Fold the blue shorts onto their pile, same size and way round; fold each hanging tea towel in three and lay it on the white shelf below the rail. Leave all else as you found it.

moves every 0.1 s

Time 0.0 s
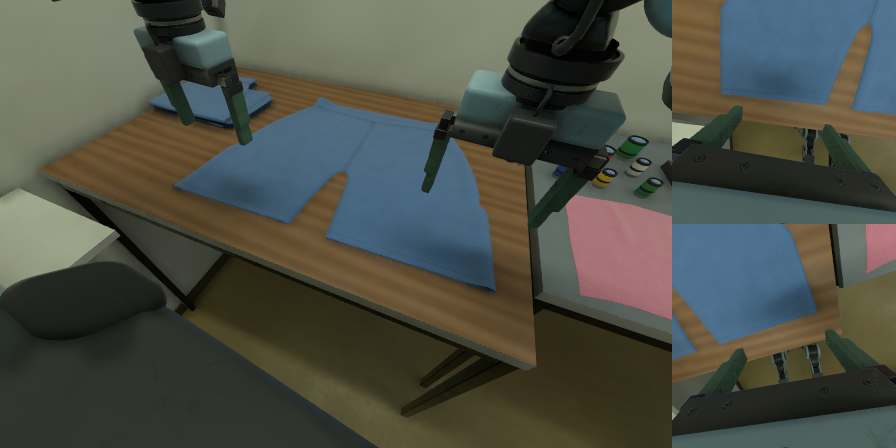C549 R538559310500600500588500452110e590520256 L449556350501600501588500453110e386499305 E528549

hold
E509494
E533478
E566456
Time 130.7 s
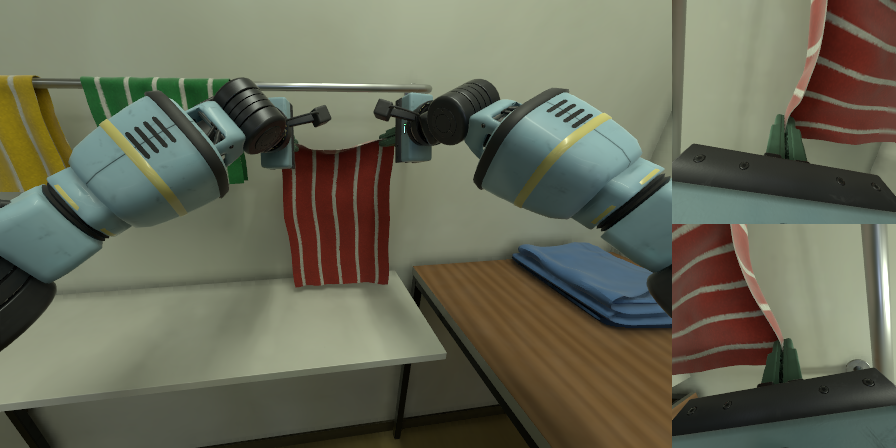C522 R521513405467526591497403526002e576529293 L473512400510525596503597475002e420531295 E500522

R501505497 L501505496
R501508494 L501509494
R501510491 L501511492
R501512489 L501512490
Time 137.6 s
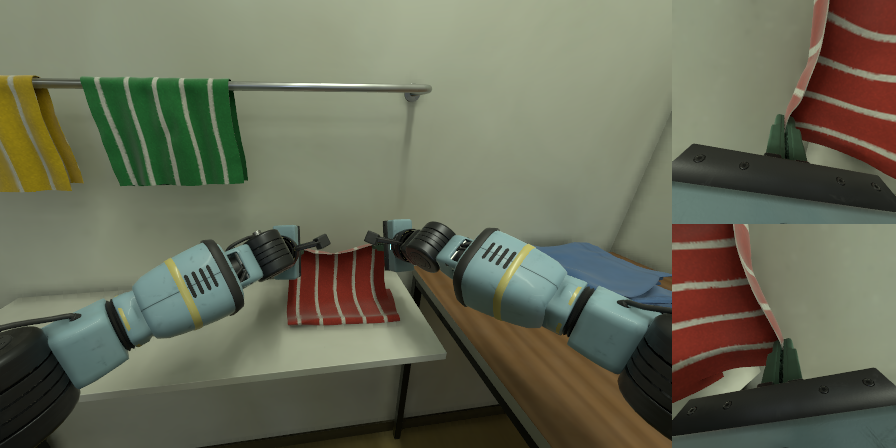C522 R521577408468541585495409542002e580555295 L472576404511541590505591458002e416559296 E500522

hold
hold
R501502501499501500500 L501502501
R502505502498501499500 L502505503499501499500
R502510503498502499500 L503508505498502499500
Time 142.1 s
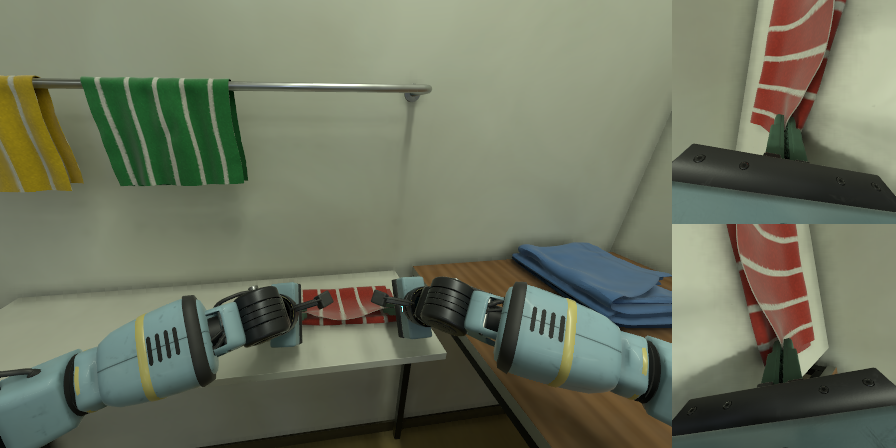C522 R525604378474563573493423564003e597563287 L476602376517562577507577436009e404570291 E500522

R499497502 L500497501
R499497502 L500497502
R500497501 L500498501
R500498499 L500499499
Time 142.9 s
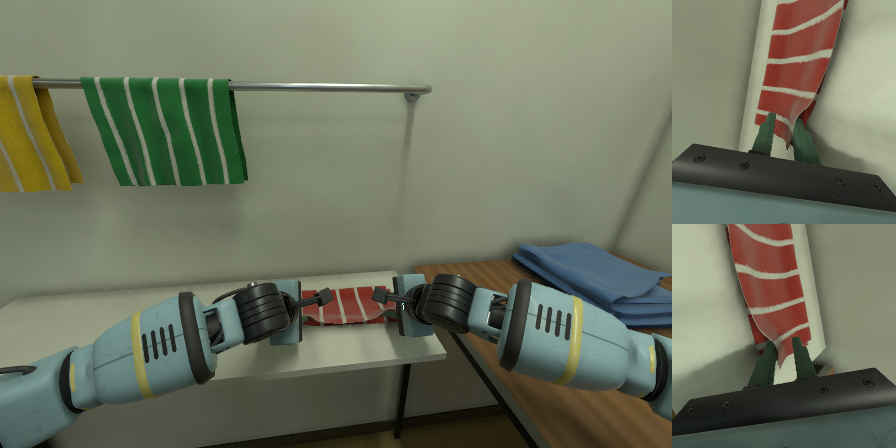C522 R525602377474563573493423564024e599562287 L477600375517562577507577436024e403569291 E500522

R501495489501500500500 L501494490
R501494489 L501495489501500500500
R502493489502500500500 L501493488502500501500
R501491488502500501503 L501492488502500501503
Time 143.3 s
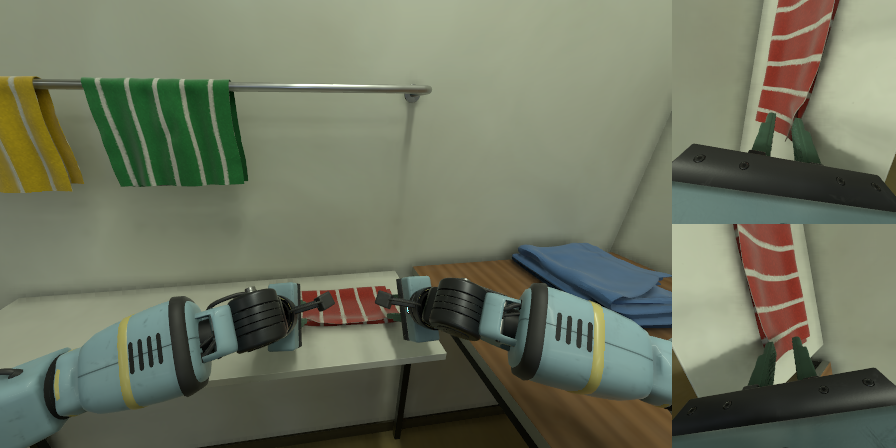C522 R526599372474561575493422562024e602562285 L477597370516560578507578438024e401569290 E500522

R501489487503500501500e511495494 L502488487503500500500
R502485487505500500503 L502485486505500500503
R502481485508500500500 L501481485508500501500
R502478484509500501503 L502478485509500501503
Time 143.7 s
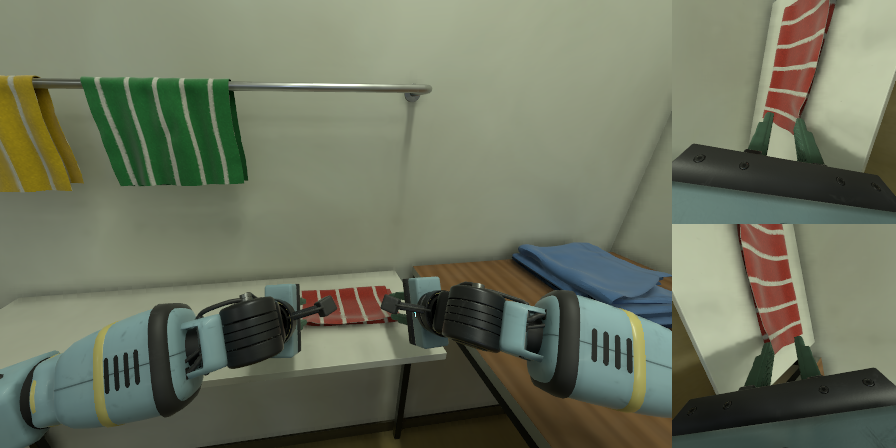C522 R527592366473555579494417555030e607560281 L478590364516554583506583445029e398568289 E500522

R502478484509500501500 L502477485509500501500
R501479486509500501503 L502478486509500501503
R501484490508500501500 L501483490508500501500e498494500
R501489493505500501500 L501489494505500501500
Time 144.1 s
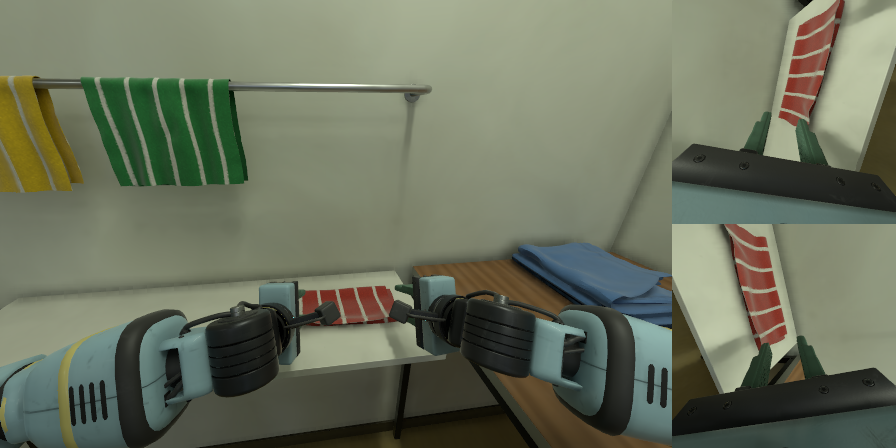C522 R527584360472545585495411545036e612561278 L478582358516544588505589455035e396566288 E500522

L501495497
R500499499501500500500 L500499499501500500500
hold
hold
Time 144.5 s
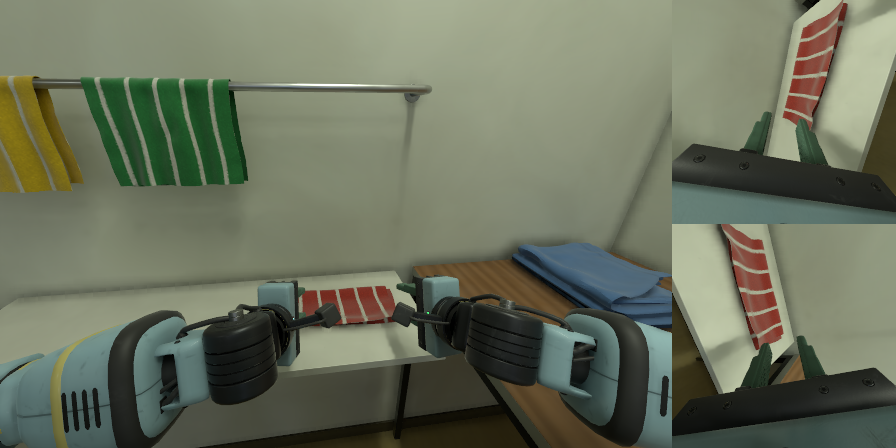C522 R528582359472541587495409542036e612561277 L479580357515541590505591458035e396566288 E500522

E502500
E515504
E539511
E571521
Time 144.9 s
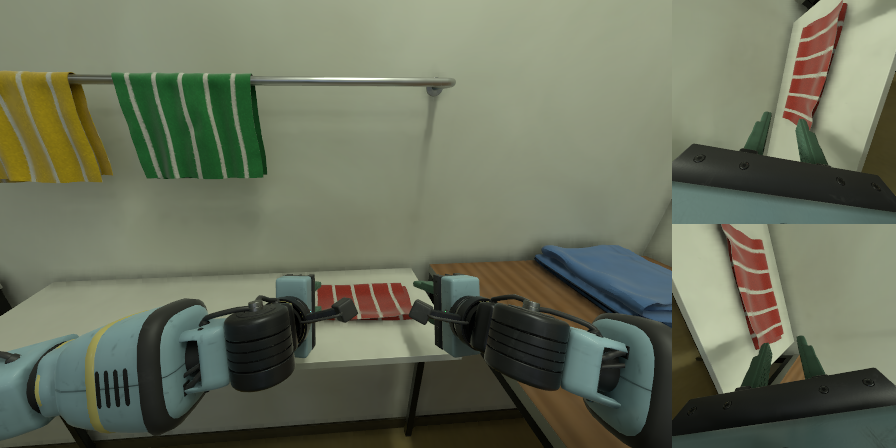C523 R540582356481541589499409542036e616561266 L490579358524541588501591458035e402565298 E505523

E601529
E627537
E646542
E654544
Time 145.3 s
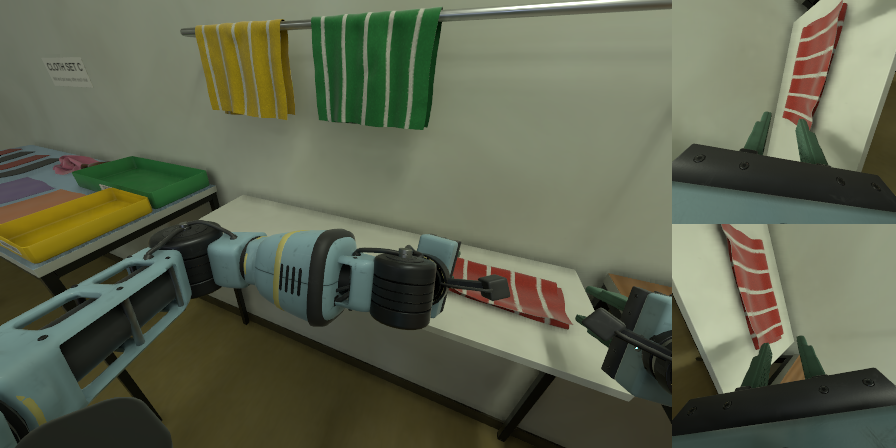C533 R598579315530541586522409536036e616558198 L558576343566541563478591464035e450562338 E537533

E652544
E641540
E620534
E592526
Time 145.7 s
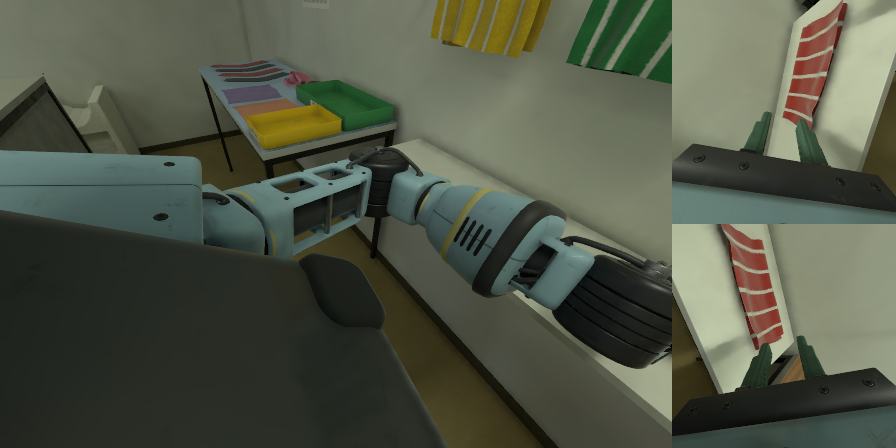C543 R627576244574541554538409518036e576555137 L609573289590541514462591482035e518559346 E572543

E558517
hold
hold
hold
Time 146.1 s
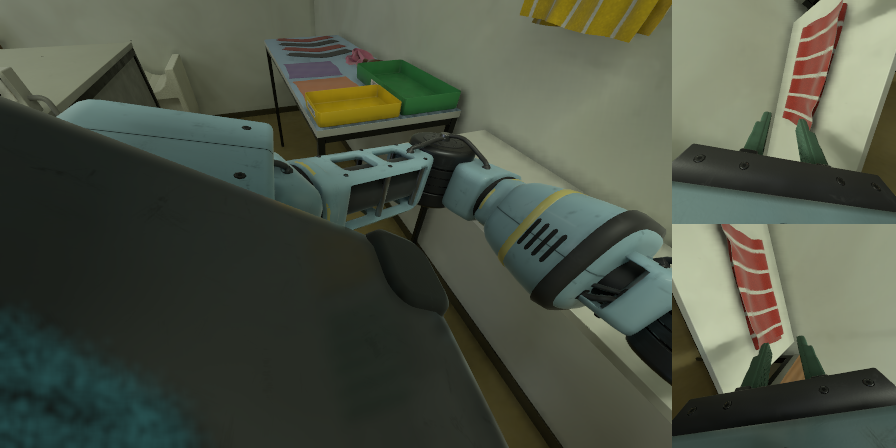C545 R627575225581541542540409512036e561554127 L616573273591541501460591488035e534559342 E580545

hold
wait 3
E490497
E469491
E439482
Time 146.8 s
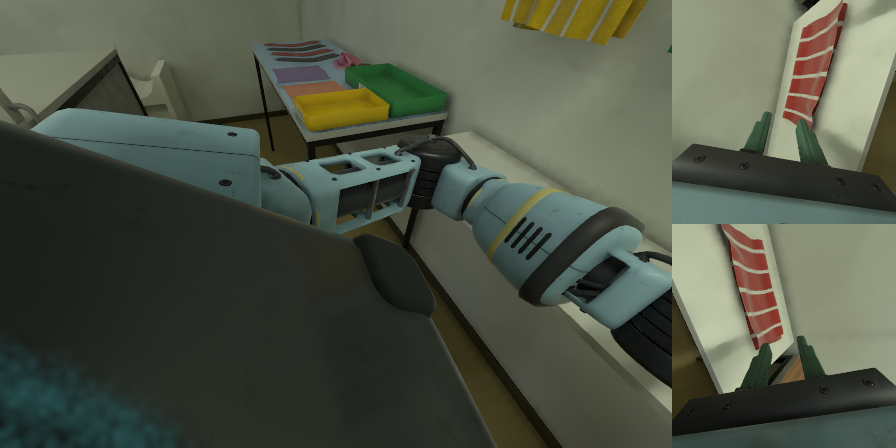C544 R627575234577541548539409515036e568555132 L613573281591541507461591485035e527559344 E576544

E407473
E380465
E359460
E348456
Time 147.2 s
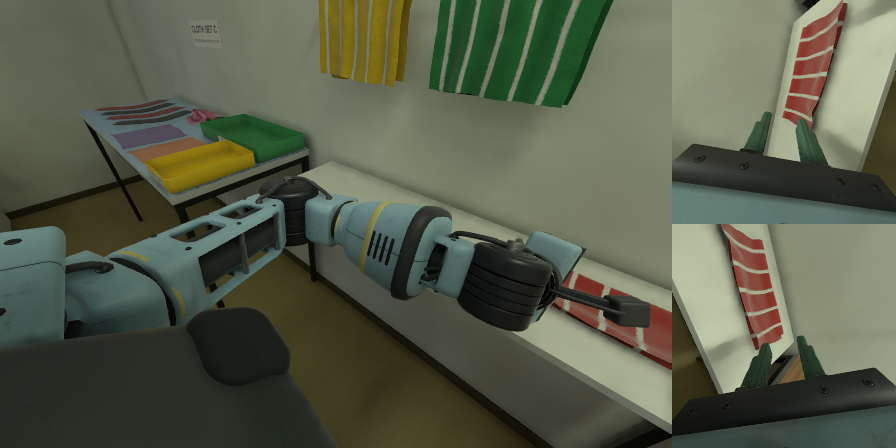C535 R610578298543541580527409532036e609557180 L574576332575541552473591468035e467562344 E546535

E346456
E354458
E372463
E399471
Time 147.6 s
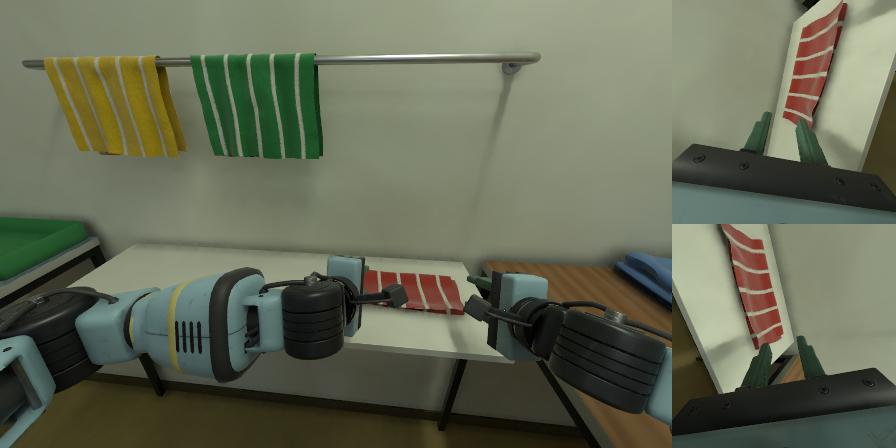C525 R550581352488541590503409542036e619560256 L501579358531541586497591458035e408565305 E510525

E432480
hold
hold
hold
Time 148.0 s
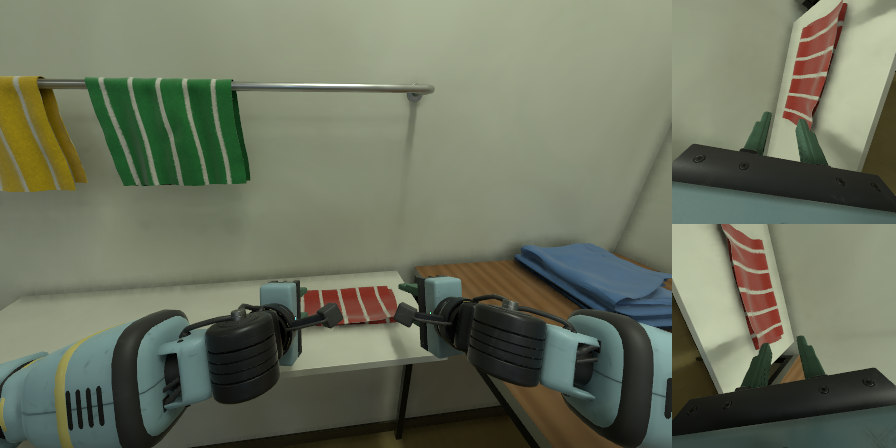C522 R528582359473541587496409542036e612561277 L479580357516541590504591458035e396566289 E500522

hold
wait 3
B500501500
B500504501
B500509503
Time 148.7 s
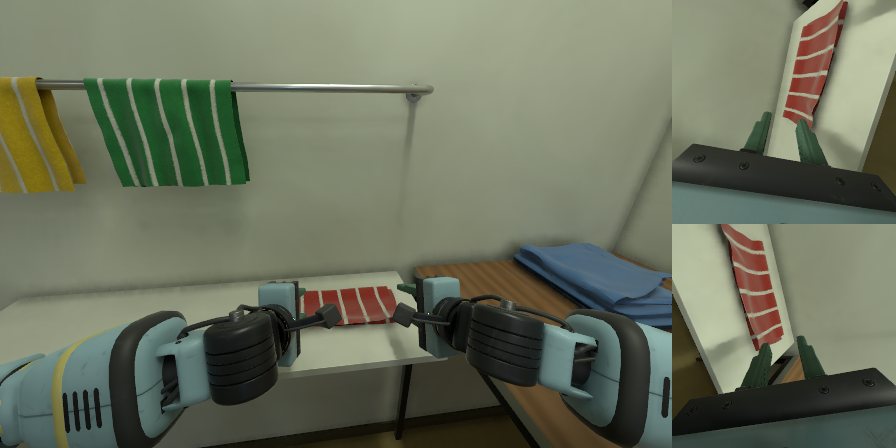C522 R528582359472541587496409542036e613561277 L479580357515541590504591458035e396566289 E500522

B500515504
B500520506
B500524507
B501528508
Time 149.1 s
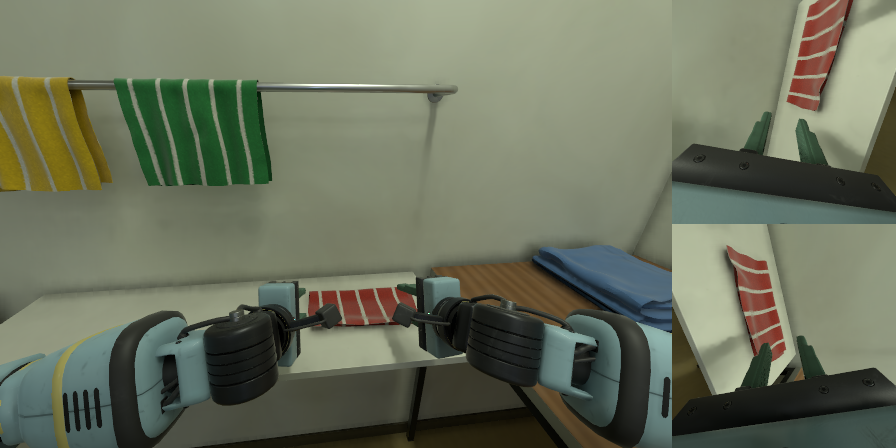C522 R528582359472541587496409542036e614561277 L479580357515541590504591458035e398566289 E500522

B501531509
B500533510
B500535510
B500536510
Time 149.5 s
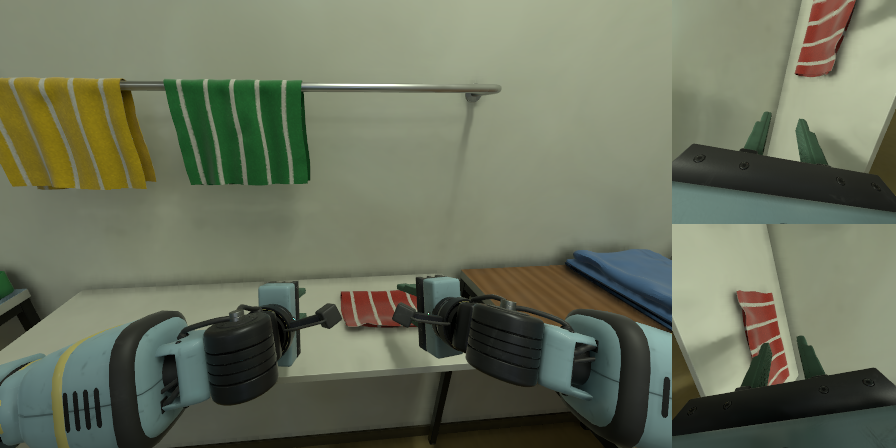C522 R528582359472541587496409542036e615561277 L479580357515541590504591458035e398566289 E500522

B500536510
B500535510
B500534510
R500500500 B500531509
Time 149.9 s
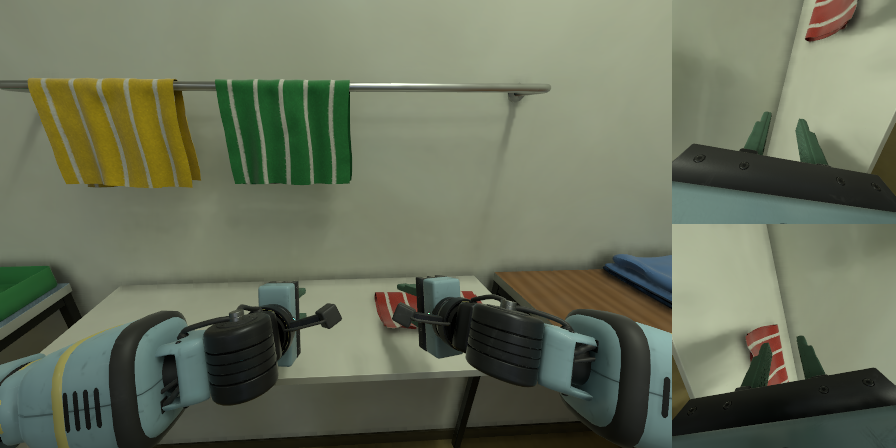C522 R528582359472541587495409542036e612561277 L479580357515541590505591458035e396566289 E500522

B500529509
B500526508
B500521506
B500517505
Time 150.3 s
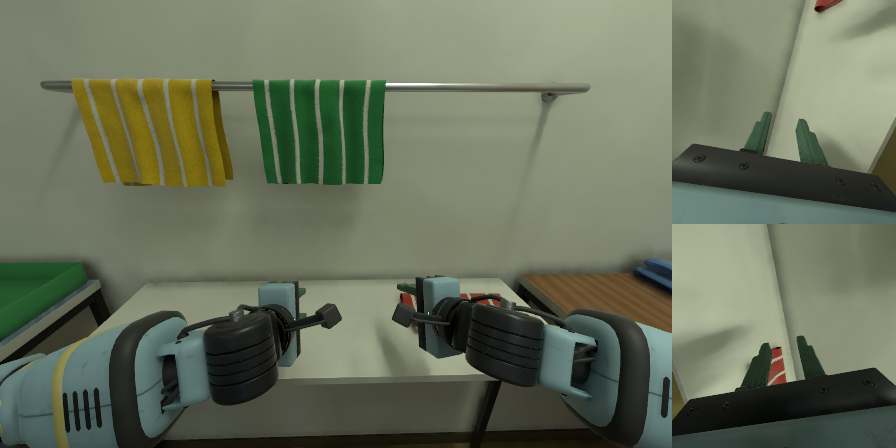C522 R528582359473541587495409542036e614561277 L479580357516541590505591458035e397566289 E500522

B500512503
B500506502
hold
hold
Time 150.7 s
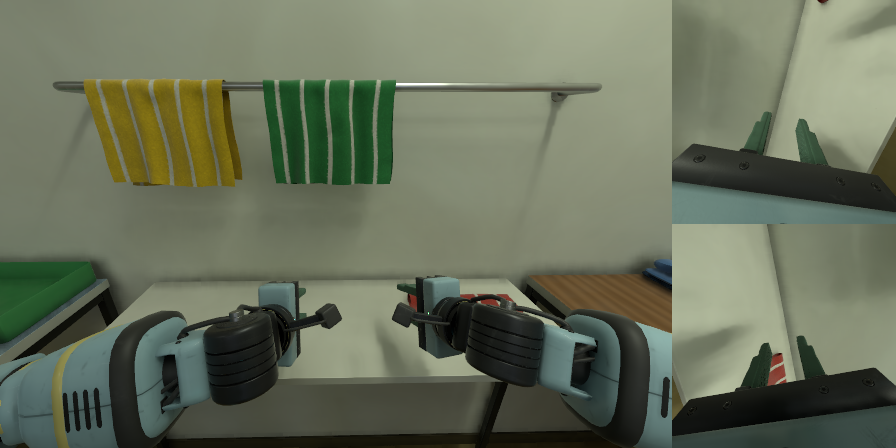C522 R528582359472541587496409542036e612561277 L479580357515541590504591458035e396566289 E500522

hold
hold
R499499501501500500500 L499499501501500500500
R499497502503500500500 L500497502503500500500
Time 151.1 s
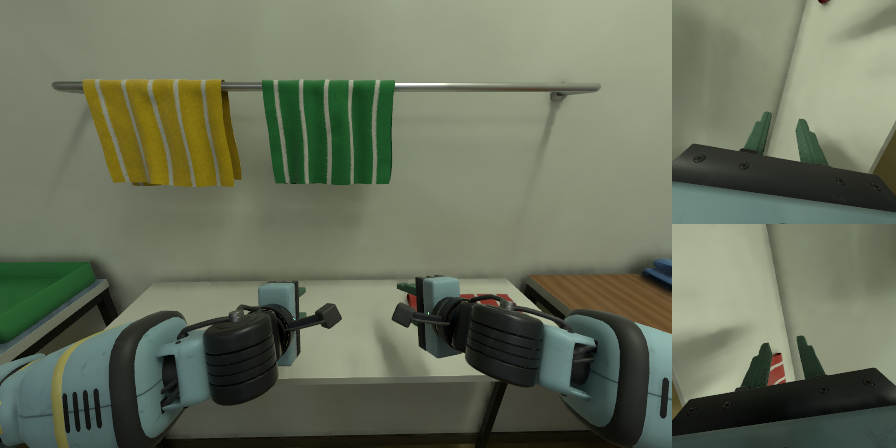C522 R528582359472540587495409541036e612561277 L479579357515540590504591459035e396566289 E500522

R499495503505500500500 L499495504505501500500
R498493504507500500500 L499493505507501500500
R496490506509500501500 L498490507509501501500
R496488508511500501503 L497488508511501501503
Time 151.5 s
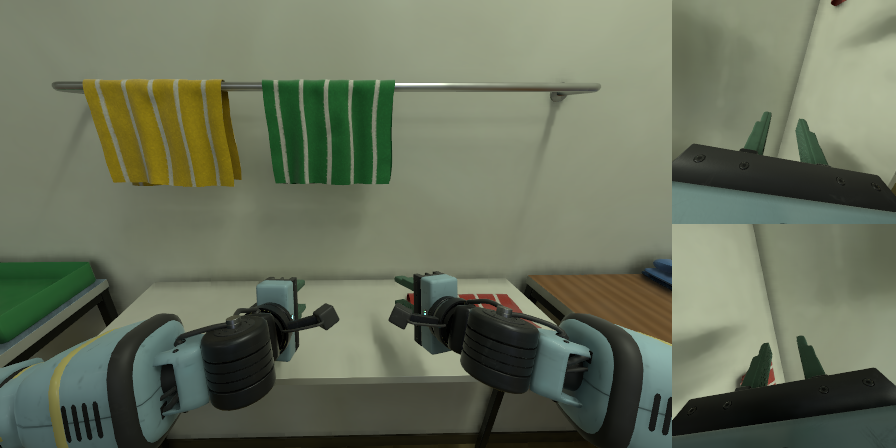C522 R526578362472529591496405530036e611563277 L478576360517529594503595470035e395567288 E500522

R496486509512500500500 L496486509512501501500
R496485509514501501500 L497485511514501501500
R495483510516501501500 L497483512516501500500
R495483510516500501500 L496482512516501500500
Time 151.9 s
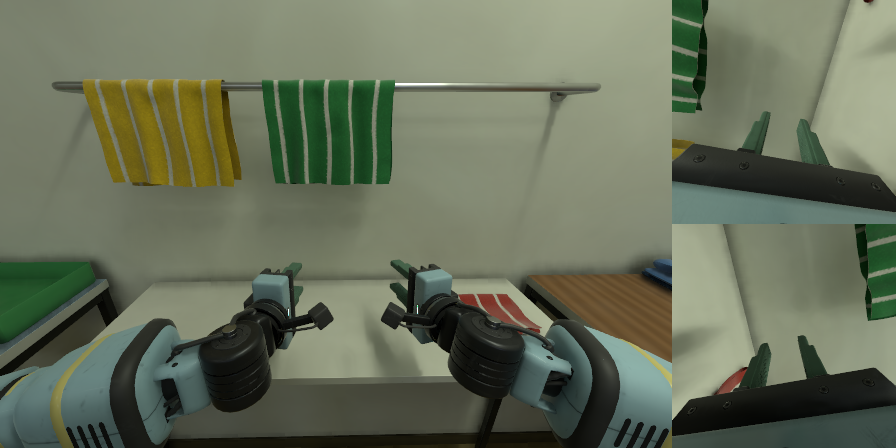C522 R524571366473509596497400508039e609568278 L477569365518508598502600492038e394568287 E500522

R495481510517500501500e492511503 L496481512517502501500e497502498
R494480510518500501500 L496480512518502501500e498502498
R494481510518500500500 L496480511518502501500e499505498
R494480510518500501503 L496481511518501501503e501507499
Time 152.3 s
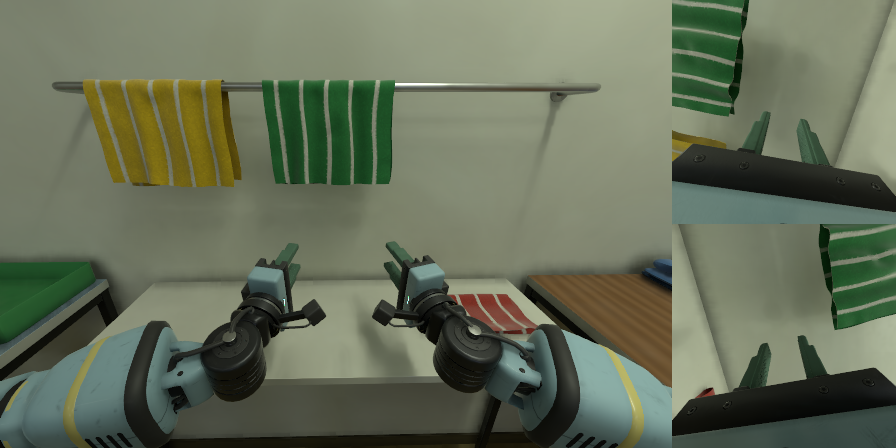C522 R522563370472486595498401485039e605573280 L475561369520485597501599515038e393570286 E500522

R494481510518501501500 L496481511518501501500e503506500
R494480509518501501500 L496480511518502501500
R495481508518500501500 L496481510518502500500
R495483508517500501500 L496483509517502500500
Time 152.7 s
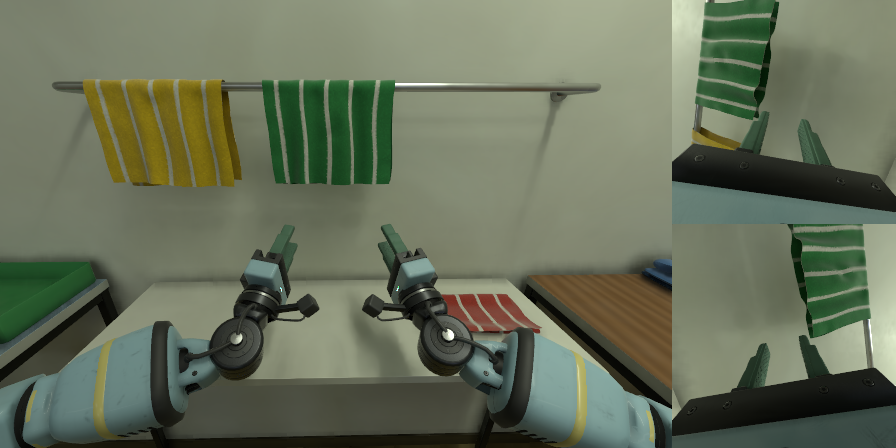C522 R519554375473458587499410456042e598580282 L473551375523457587500590544041e395573286 E500522

R495483508516500501500 L497484509516501501500
R495485506515500500500 L497484508515501501500
R496486505513501500500e486498508 L497486507513501501500
R497487505512501501500e487495508 L498488506512501501503
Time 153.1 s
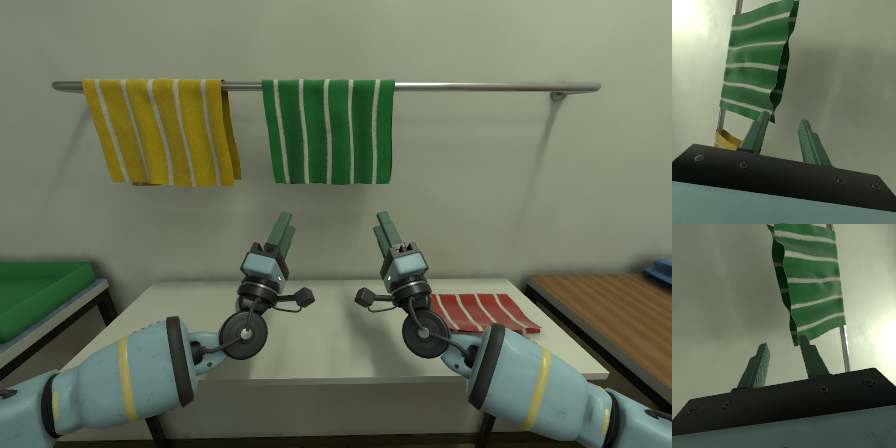C522 R517547377474440576500422438042e590581285 L472545378525440576500578562041e398574287 E500522

R497489504510500501500 L498490505510501500500
R497492503508500500500 L498492504508501500500
R499495502505500500500 L498494502505500500500
R499497501503500500500 L499496501503500500500
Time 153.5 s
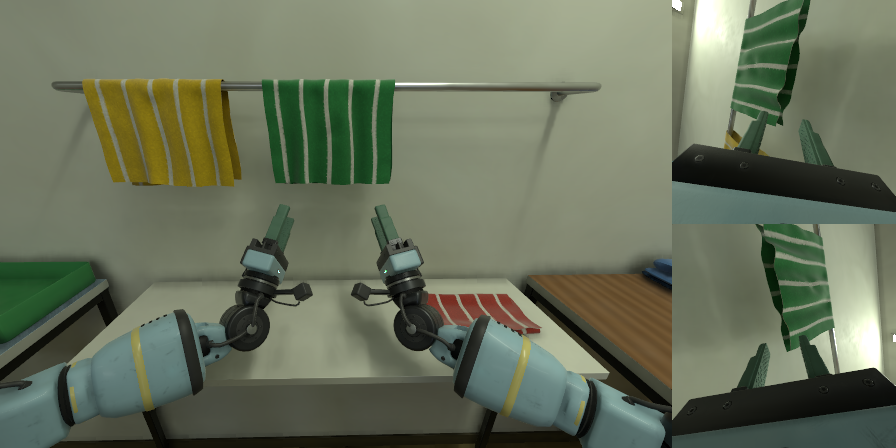C522 R516544379474432569500429430042e586580287 L471542379526432569500571570044e401573289 E500522

hold
hold
R500500501
hold
R500499500
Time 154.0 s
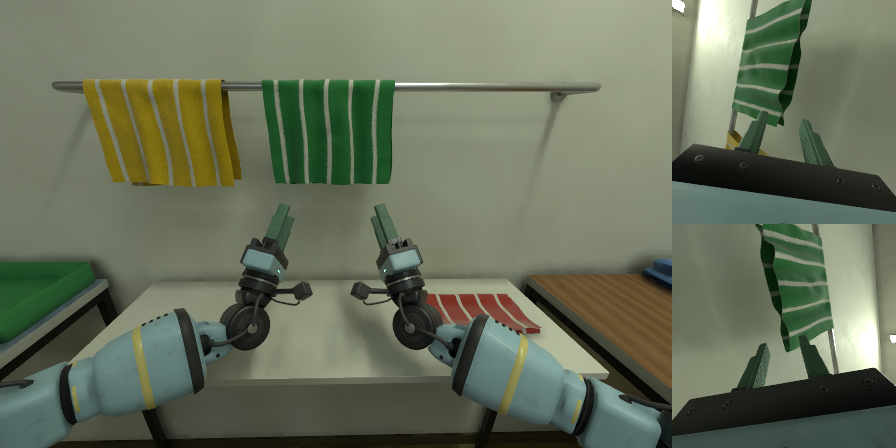C522 R516544379474432568500429429042e586579288 L471541379526432568500571571044e401573289 E500522

R500498501 L501498501
R500496503 L503496503
R499493504 L505493505
R499490506 L507490506e508491506
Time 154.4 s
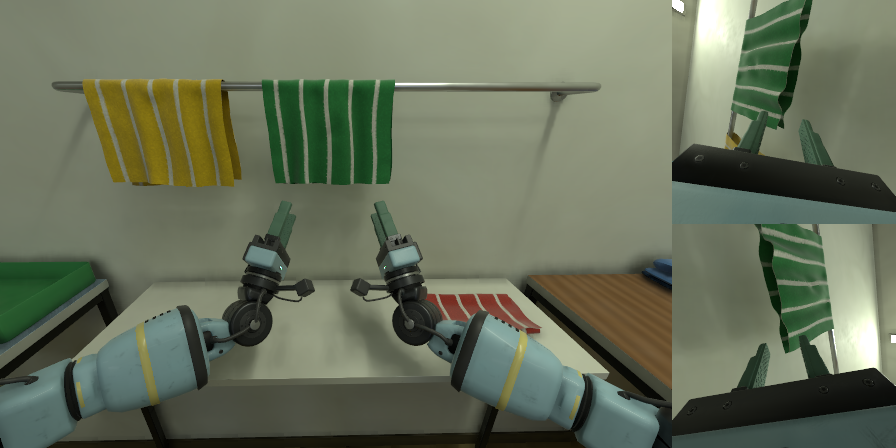C522 R516542380474432568500429429042e585579288 L472540381526432569500571570044e402572290 E500522

R499488508 L508487507
R500486509 L509486508
R500485508 L508486508
R499486508 L507485508
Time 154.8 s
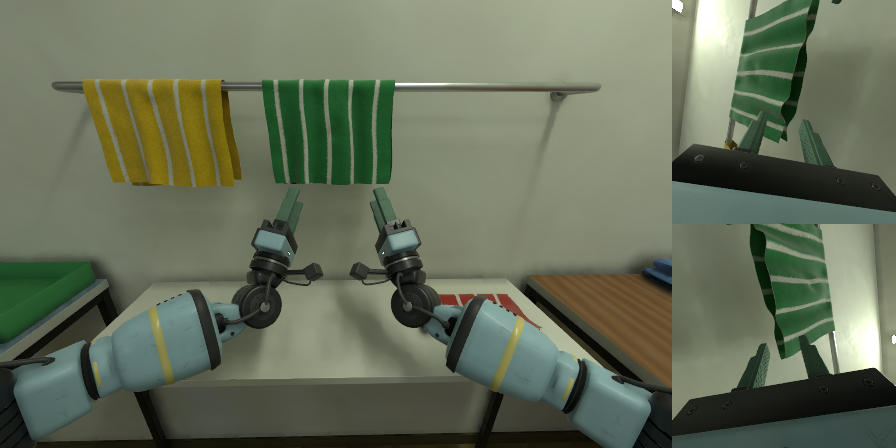C522 R516537383474432568500429429042e583575290 L475535384526432568500571571044e407568292 E500522

R499487507 L506486507
R500487506 L504487505
R500489504 L502489504
R500490503 L501490503
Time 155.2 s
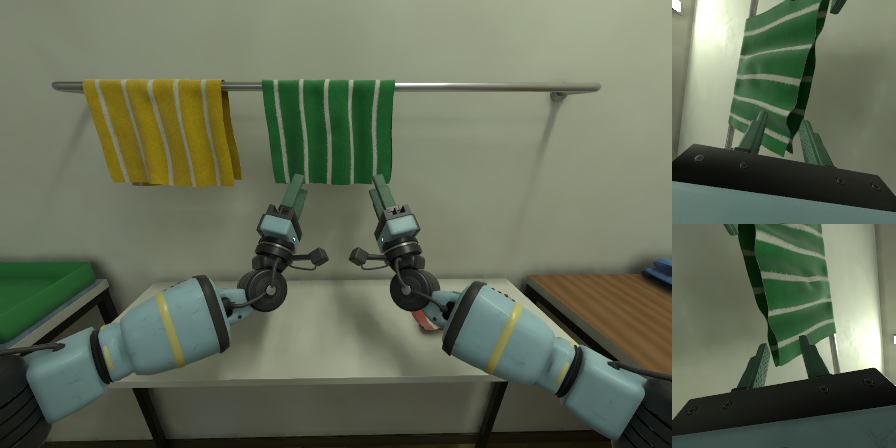C522 R515531386474432568500429429042e581572292 L478528386526432568500571570044e410566294 E500522

R500490502 L499491502
R500491502 L499491502
R500493502 L498492502
R500494502 L498493502
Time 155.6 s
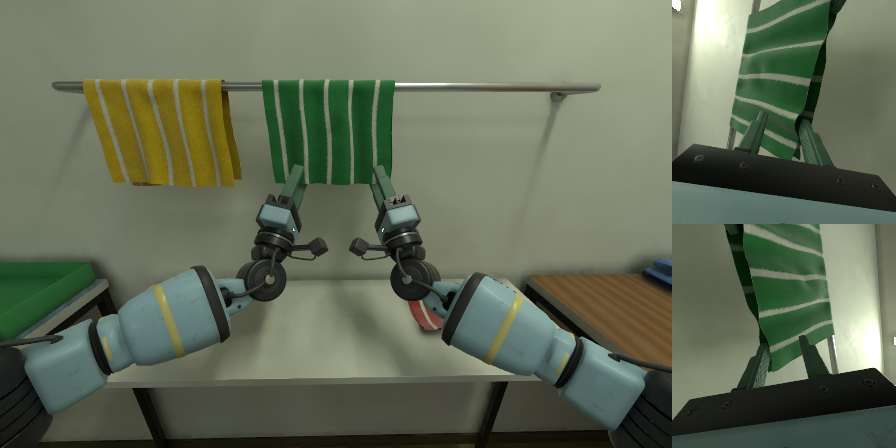C522 R515527387474432568500429429042e581570292 L478524387526432569500571570044e410564294 E500522

R500494502 L497494503
R500494502 L495495504
R500495503 L493495504
R499496503 L492495504
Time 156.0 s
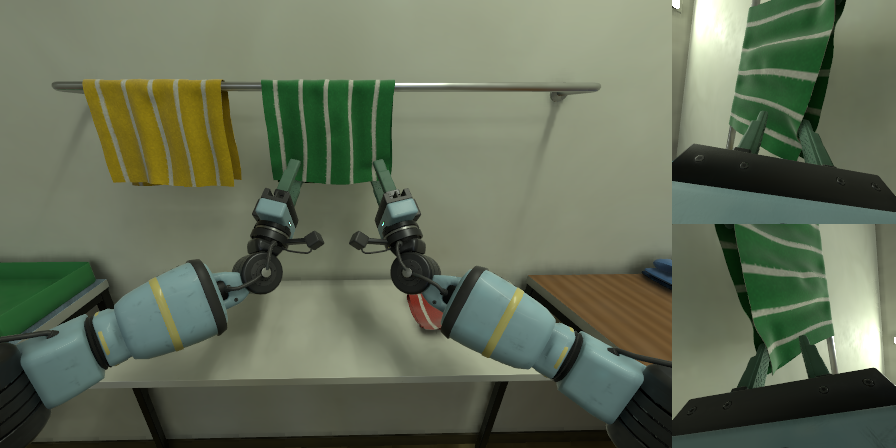C522 R515524388474432568500429429042e580569293 L475522389526432569500571570044e409563294 E500522

R499496503 L491496503
R500497502 L491497503
R500498502 L493498503
L496499502
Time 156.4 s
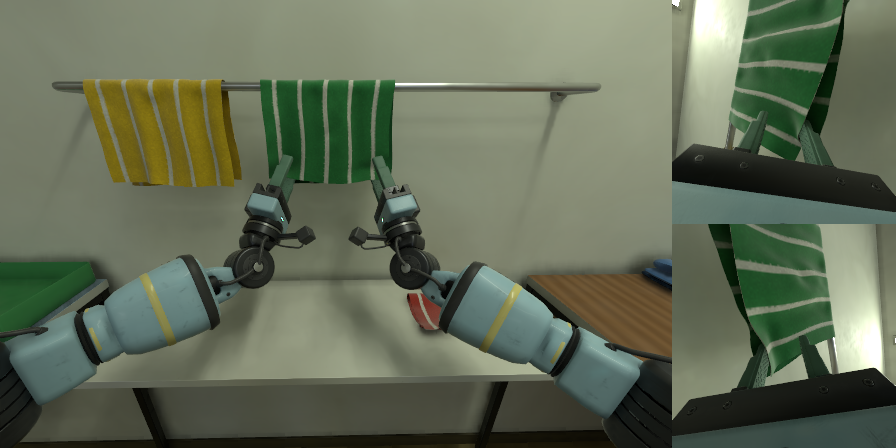C522 R515523389474432568500429429042e579568293 L472520390526432568501571570044e408562294 E500522

L498500501
R501500500
hold
hold
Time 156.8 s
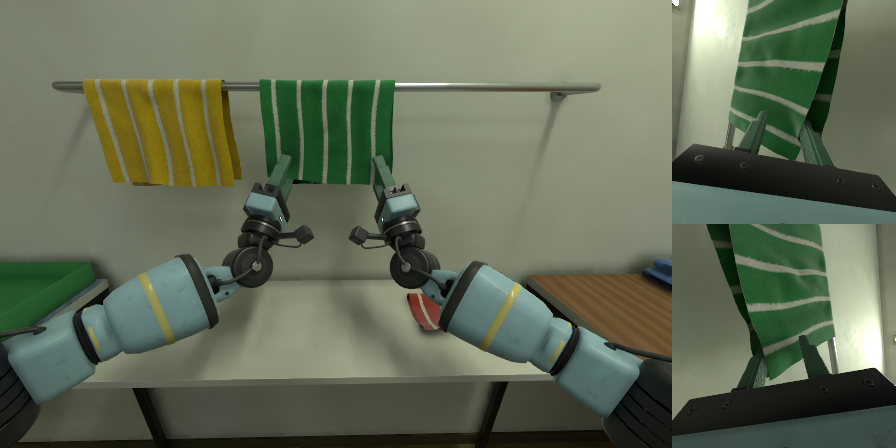C522 R515523390474432568500429429042e579568293 L471520390526432569500571570044e407562294 E500522

hold
hold
hold
hold
